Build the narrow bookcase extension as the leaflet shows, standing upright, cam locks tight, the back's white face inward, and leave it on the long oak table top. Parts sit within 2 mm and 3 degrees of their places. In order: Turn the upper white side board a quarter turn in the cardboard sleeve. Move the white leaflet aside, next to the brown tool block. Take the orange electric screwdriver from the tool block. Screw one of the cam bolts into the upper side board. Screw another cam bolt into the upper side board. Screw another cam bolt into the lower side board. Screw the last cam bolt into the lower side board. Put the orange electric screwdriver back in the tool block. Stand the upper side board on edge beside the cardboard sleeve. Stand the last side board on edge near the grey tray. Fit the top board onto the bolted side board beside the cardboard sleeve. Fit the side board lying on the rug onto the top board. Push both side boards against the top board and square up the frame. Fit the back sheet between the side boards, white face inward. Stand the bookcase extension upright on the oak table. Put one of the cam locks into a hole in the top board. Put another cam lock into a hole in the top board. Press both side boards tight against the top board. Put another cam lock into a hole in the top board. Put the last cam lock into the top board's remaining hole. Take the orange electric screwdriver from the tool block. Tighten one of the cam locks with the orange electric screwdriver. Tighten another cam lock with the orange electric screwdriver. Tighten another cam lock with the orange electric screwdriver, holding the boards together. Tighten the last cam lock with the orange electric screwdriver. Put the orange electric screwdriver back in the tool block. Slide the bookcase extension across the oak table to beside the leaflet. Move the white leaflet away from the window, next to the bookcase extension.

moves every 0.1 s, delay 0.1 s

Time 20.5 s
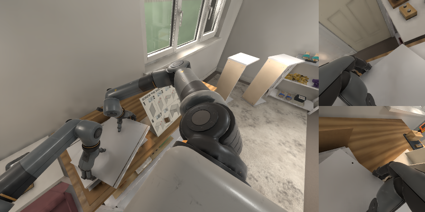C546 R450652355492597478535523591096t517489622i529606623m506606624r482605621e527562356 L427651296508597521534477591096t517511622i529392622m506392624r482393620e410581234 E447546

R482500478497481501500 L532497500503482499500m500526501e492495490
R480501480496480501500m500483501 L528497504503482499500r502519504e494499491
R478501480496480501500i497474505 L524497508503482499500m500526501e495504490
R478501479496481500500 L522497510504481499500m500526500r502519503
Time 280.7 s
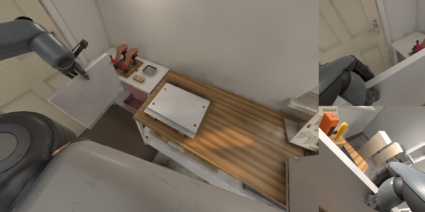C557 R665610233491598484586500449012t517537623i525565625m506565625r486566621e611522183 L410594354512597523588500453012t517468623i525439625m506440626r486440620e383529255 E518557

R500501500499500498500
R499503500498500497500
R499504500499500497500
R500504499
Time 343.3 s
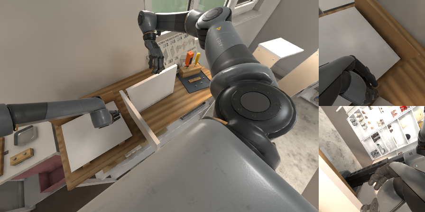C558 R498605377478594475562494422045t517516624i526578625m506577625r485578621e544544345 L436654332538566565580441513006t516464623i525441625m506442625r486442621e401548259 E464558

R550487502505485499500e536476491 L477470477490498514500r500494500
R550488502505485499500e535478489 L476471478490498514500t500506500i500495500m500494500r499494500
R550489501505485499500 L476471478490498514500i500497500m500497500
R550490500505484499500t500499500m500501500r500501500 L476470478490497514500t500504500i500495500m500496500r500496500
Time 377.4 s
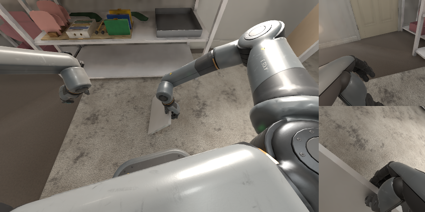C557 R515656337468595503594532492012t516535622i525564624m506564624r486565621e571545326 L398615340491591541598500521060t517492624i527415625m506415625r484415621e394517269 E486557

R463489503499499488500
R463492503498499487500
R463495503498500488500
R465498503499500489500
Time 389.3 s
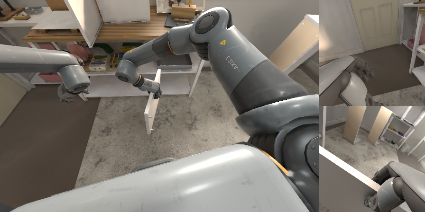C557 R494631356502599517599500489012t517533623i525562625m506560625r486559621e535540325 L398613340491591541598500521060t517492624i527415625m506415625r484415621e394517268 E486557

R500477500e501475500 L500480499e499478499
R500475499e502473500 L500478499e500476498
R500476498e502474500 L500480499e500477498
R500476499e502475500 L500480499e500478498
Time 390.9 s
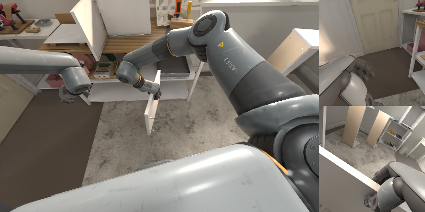C557 R494633356502599517599500489012t517533623i525562625m506560625r486559621e534540325 L398615340491591541598500521060t517492624i527415625m506415625r484415621e394517268 E486557

R500487499e502485500 L500491499e499489498
R500483499e502481500 L500487499e500484499
R500479499e502477500 L501483498e500480499
R500475499e502473500 L501478499e500476498
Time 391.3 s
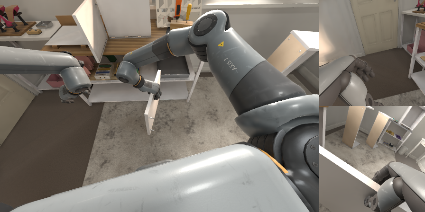C557 R494633356502599517599500489012t517533623i525562625m506560625r486559621e535541325 L398615340491591541598500521060t517492624i527415625m506415625r484415621e394518268 E486557

R500471499e503471500 L500475499e499475496
R500470499e503470500 L500473499e499475495
R500472499e503472500 L500476499e499476496
R500476499e502475500 L500479499e499478498
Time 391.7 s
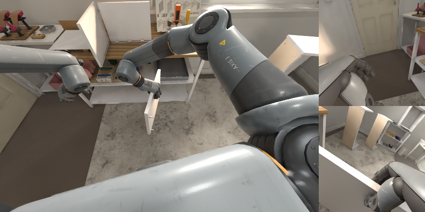C557 R494631356502599517599500489012t517533623i525562625m506560625r486559621e535540325 L398613340491591541598500521060t517492624i527415625m506415625r484415621e394517268 E486557

R500477499e501475500 L500480499e500477498
R500478499e501475500 L500481499e500478499
R500475498t503533485r500493497e502474500 L500479499e499477498
R500474499e502473500 L500477499e499476498
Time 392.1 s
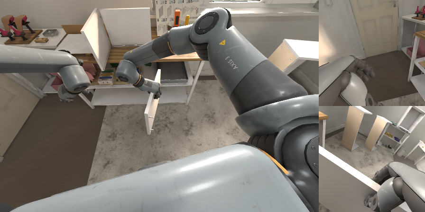C557 R494631356502599517599500489012t517533623i525562625m506560625r486559621e535540325 L398614340491591541598500521060t517492624i527415625m506415625r484415621e394518267 E486557

R500474499e502472500 L500477499e500475498
R500474499e502473500 L501478499e500476498
R500476499e502474500 L501479499e500477498
R500478499e501475500 L500481499e500478498
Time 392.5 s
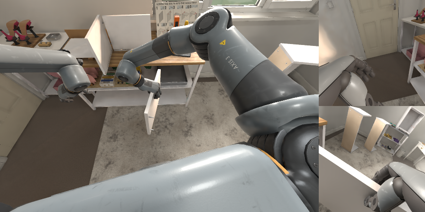C557 R494631356502599517599500489012t517533623i525562625m506560625r486558621e535540325 L398613340491591541598500521060t517492624i527415625m506415625r484415621e394517267 E486557

R500477498e502475500 L500481499e499479498
R500475499e502474500 L500479499e499478498
R500475499e502474500 L500479498e500477498
R500478499e501476500 L500481498e500478499
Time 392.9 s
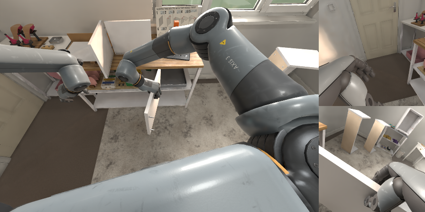C557 R494631356502599517599500489012t517533623i525562625m506560625r486558621e535540325 L398613340491591541598500521060t517492624i527415625m506415625r484415621e394518267 E486557

R500477498e501475500 L501480499e500478499
R500476499e502474500 L500479499e500477498
R500476499e502475500 L500480499e500478498
R500478499e502476500 L500481498e499479498
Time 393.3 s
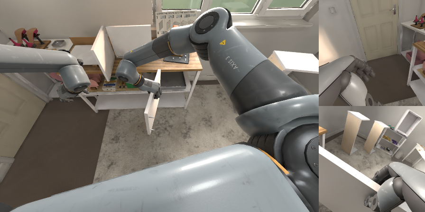C557 R494631356502599517599500489012t517533623i525562625m506560625r486558621e535540325 L398613340491591541598500521060t517492624i527415625m506415625r484415621e394517267 E486557

R500477498e501475500 L501480499e499478498
R500477498e501474500 L500480499e500478499
R500479499e501476500 L500483499e500479500
R500484499e500481500 L500488498e500482501
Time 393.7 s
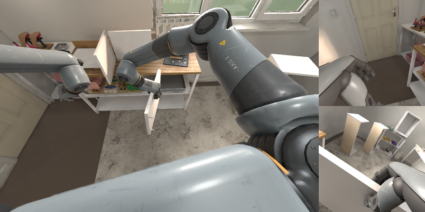C557 R494631356502599517599500489012t517533623i525562625m506560625r486558621e535540325 L398614340491591541598500521060t517492624i527415625m506415625r484415621e394518267 E486557

R500489499e500489500 L500493499e500488500
Re502492500
hold
hold
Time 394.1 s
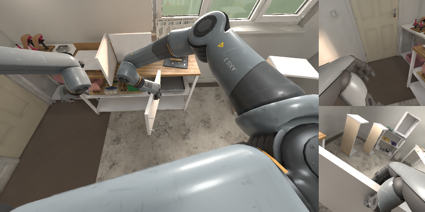C557 R494633356502599517599500489012t517533623i525562625m506560625r486558621e535540325 L398616340491591541598500521060t517492624i527415625m506415625r484415621e394517268 E486557

L501499498
hold
R500496498 L502499498
R503495498501503500500 L507497495
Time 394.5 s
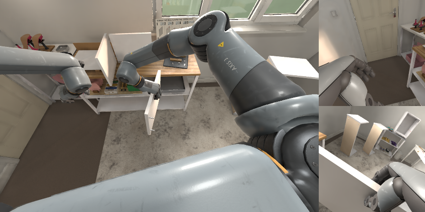C557 R494633356502599517599500489012t517533623i525562625m506560625r486558621e535540325 L398615340491591541598500521060t517492624i527415625m506415625r484415621e394517268 E486557

R508494498501507500500 L514494492500501500500t500499500i500501500m500501500r500501500
R513493497500512500500 L522491488t500495500
R517492496500515500500 L529488485500501500500t500498500m500502500r500502500
R519491496500517499500 L534486483500502500500t500497500m500501500
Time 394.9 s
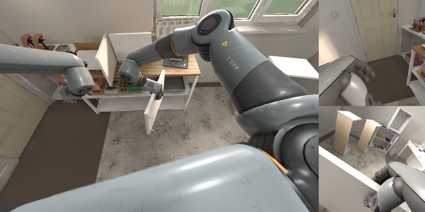C557 R498632355505598517597500476012t517533623i525561625m506560625r486559621e537540326 L406612337492591541598500520057t517489624i527416625m506416625r484416621e395515268 E486557

R520491496500518499500 L536485482t500494500i500503500m500503500r500502500
R520491497500518500500 L536486481500502500500t500499500i500499500m500501500
R519491497500518500500 L537486481t500496500i500502500m500502500r500502500
R519491496500518499500 L537486480500502500500t500502500
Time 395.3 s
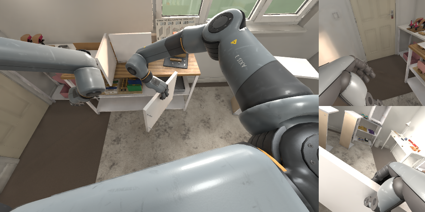C557 R507629354509598515587499451012t517533623i525561625m506560625r486558621e544540327 L421606329493591542599500517052t517486624i527417625m506418625r484418621e398511269 E486557

R519491496500518499500 L536486481t500501500m500502500e515487505
R519491496500518499500 L533488483500501500500t500498500r500501500
R519491496500518499500 L528489485500501500500t500501500i500502500
R519492496500518500500 L521492488500501500500t500501500
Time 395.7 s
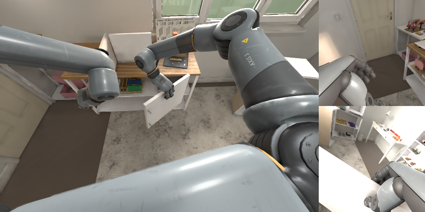C557 R515627353514598511570498429012t517533623i525561625m506560625r486558621e552540327 L436600322493590542599500515050t517486624i527418625m506420625r484419621e404507272 E486557

R518491495500518500500 L514495492500501500500t500501500
R517491495500518499500 L507498495
R517491494500518499500
R517491494500518499500
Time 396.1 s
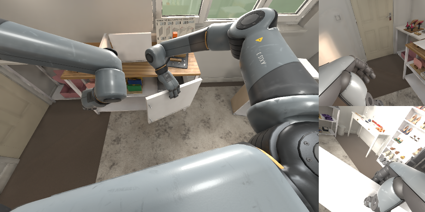C557 R524624351517598507548498412012t517533623i525561625m506560625r486558621e561539327 L441598319493591542599501514050t517487624i527420625m506420625r484419621e407505273 E486557

R517491494500518499500
R517491493500518500500
R516491493500518500500
R516491493500518499500
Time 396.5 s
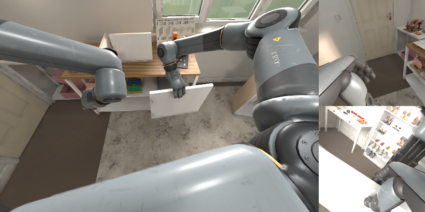C557 R531622349519598502522498403012t517533623i525561625m506560625r486558621e571538324 L441598319494591542599500514050t517487624i527420625m506420625r484419621e407505273 E486557

R516492493500518499500
R516492492500518500500e522492490
R516491492500518500500e522492489
R515491492499518499500e522493488
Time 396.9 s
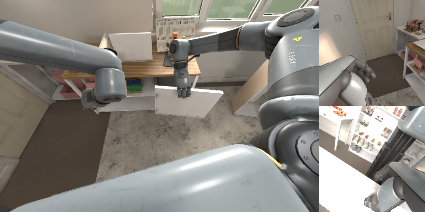C557 R539619346519598497495498400012t517533623i525561625m506560625r486558621e581536321 L441597319494591542599500514050t517487624i527420625m506420625r484419621e407505273 E486557

R515491491499518499500e522494487
R515491491500518499500e523494485
R514491491500518500500e523495484
R514492490500518500500e522494483
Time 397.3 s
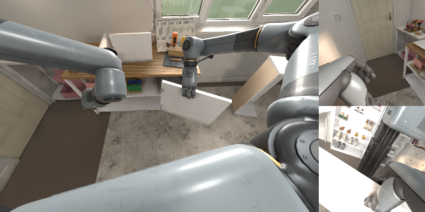C557 R545616342518598491468497405012t517533623i525561625m506560625r486558621e591535315 L441597319494591542599500514050t517487624i527420625m506420625r484419621e407505273 E486557

R514492490500518499500e522493481
R513491489500518499500e521493480
R513491489500518500500e521493478
R513491489500518500500e520494477
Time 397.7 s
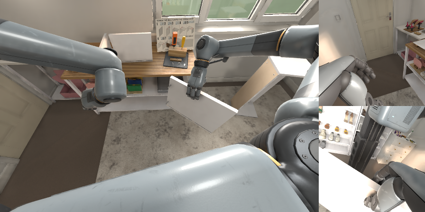C557 R552614338516598486443498418012t517533623i525562625m506560625r486558621e600533307 L441598319494591542599500514050t517487624i527420625m506420625r484419621e407505273 E486557

R512491488499518499500e519494476
R512491488499518499500
R512492488500518500500
R512492488500518500500
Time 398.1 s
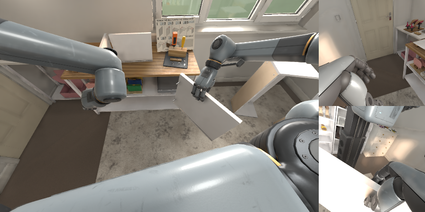C557 R557612333512598482423498437012t517533623i525561625m506560625r486558621e609531297 L441598319494591542599500514050t517487624i527420625m506420625r484419621e407505273 E486557

R512491488500518499500
R512491488499518499500
R511492488499518500500
R510492489500516500500
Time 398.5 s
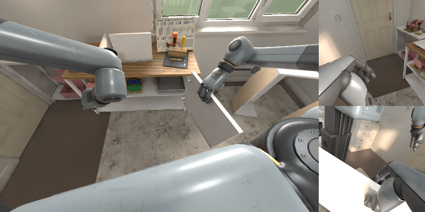C557 R563609328507598479408498460012t517533623i525562625m506560625r486558621e616530284 L441598319494591542599500514050t517487624i527420625m506420625r484419621e407505273 E486557

R509492490500514499500
R507494492499511499500
R505495495499508500500
R502496498
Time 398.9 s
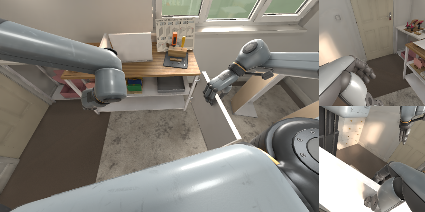C557 R566607324503597478402499479012t517533623i525562625m506560625r486558621e620529272 L441597319494591542599500514050t517487624i527420625m506420625r484419621e407505274 E486557

hold
hold
hold
hold
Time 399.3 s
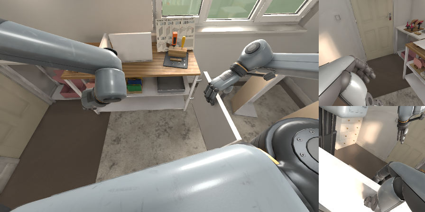C557 R567607324503597478402498481012t517533623i525562625m506560625r486558621e620529270 L441598319494591542599500514050t517487624i527420625m506420625r484419621e407505273 E486557

R499497498 L499500498
hold
L499501498
hold
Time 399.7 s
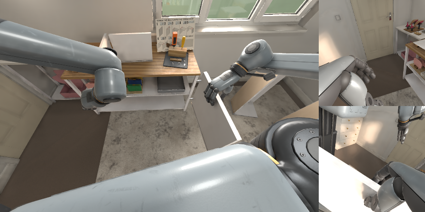C557 R567607324503597478402498481012t517533623i525561625m506560625r486558621e620529270 L441597319494591542599500514050t517487624i527420625m506420625r484419621e407505273 E486557

hold
hold
B503500502
B510500506
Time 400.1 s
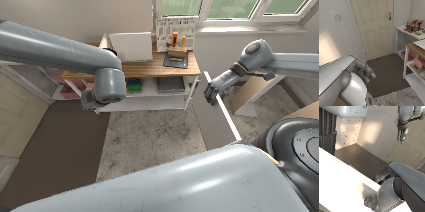C557 R567607324503597478402498481012t517533623i525562625m506560625r486558621e620529270 L441597319494591542599500514050t517487624i527420625m506420625r484419621e407505273 E486557

B521500513
R498498502 B532501521
R497499505 B542501528
L496503504 B551502532
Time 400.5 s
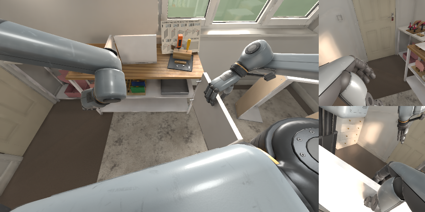C557 R567607324503597478402498481012t517533623i525561625m506560625r486559621e621529268 L441597319493590542599501514050t517487624i527420625m506420625r484419621e407505274 E486557

B557502535
B562502538
R498497499 B564502538
R498497499 B564502539
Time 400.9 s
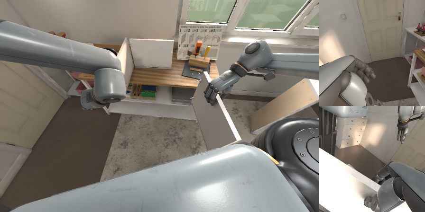C557 R567607324503597478402498481012t517533623i525561625m506560625r486558621e622529265 L441597319493591542599501514050t517487624i527420625m506420625r484419621e408505271 E486557

B563502539
B560502536
B554502533
B546502528
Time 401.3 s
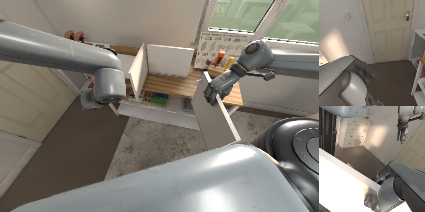C558 R567607323503597477402498481012t517533623i525562625m506560625r486558621e622529265 L441597319494591542599500514050t517487624i527420625m506420625r484419621e408505271 E486557

B538501522
B528501515
R502496495 B517501509
B507500503
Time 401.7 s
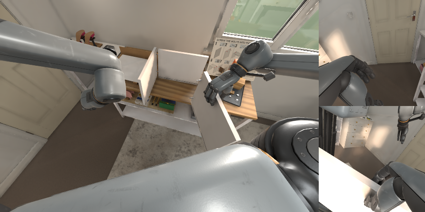C558 R567607323503597477402498481012t517533623i525562625m506560625r486558621e621529268 L441598319494591542599500514050t517487624i527420625m506420625r484419621e408505271 E486557

B507500495
Ri498480491r500494497 L501500496 B516500486
B529500477
L499504506 B539499468
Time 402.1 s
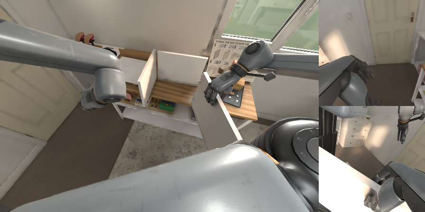C557 R567607324503598478402498481012t517533623i525561625m506560625r486559621e620529272 L441597320493590543599500514050t517487624i527420625m506420625r484419621e406505274 E486557

B548499461
B555498456
R501497500500501500500r500495498 B560498452
B563497449
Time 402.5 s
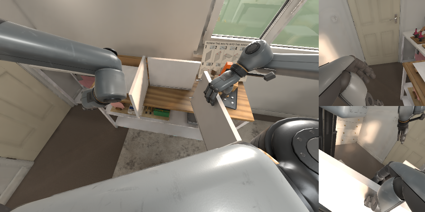C557 R567607323503597477402498481012t516532624i525561624m506560624r486559620e621529269 L442598319494591542599500514050t517487624i527420625m506420625r484419621e407505268 E486557

B564497449
B562497450
L500501501 B558497454
B553497459
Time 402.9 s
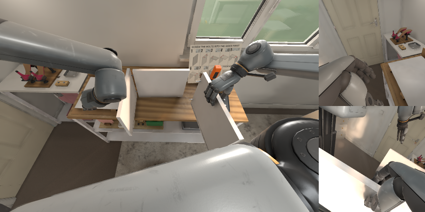C557 R567607323503597477402498482012t516532623i525561624m506560625r486559621e621529268 L442598319494591542599500514050t517487624i527420625m506420625r484419621e407505268 E486557

B545498466
L500499495 B536499474
B525499482
B514499489
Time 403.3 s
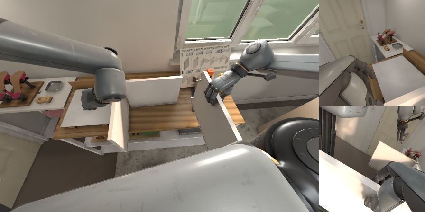C558 R567607323503597477402498482012t516532623i525561624m506560625r486559621e620529268 L441598319493591542599501514050t517487624i527420625m506420625r484419621e407505270 E486557

R498496496 L498500495
hold
hold
R499497499
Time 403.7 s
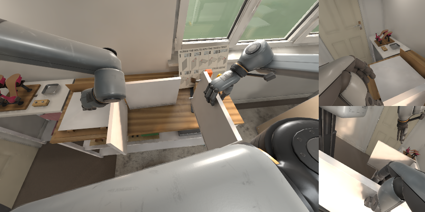C557 R567607323503597478402498481012t516532623i525561624m506560625r486559621e620529270 L441597319494591542599500514050t517487624i527420625m506420625r484419621e407505273 E486557

hold
hold
hold
hold
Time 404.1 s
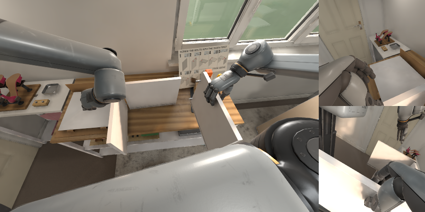C557 R567607323503597477402498482012t516532623i525561624m506560625r486559621e620529270 L441598319494591542599500514050t517487624i527420625m506420625r484419621e407505273 E486557

hold
B500500500 E494499
E475496
E452493
